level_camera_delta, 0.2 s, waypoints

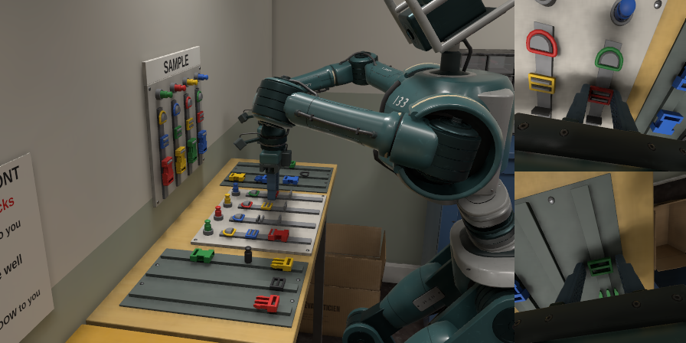R 32 488 1527, 0 100 0, 21 0 98, 46. L 38 486 1261, 0 100 0, 22 -1 98, 32. Base. Camera 503, 0 32 95, 100 1 0

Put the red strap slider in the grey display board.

R500500500500501500475 L500499500500500500513 B500500500
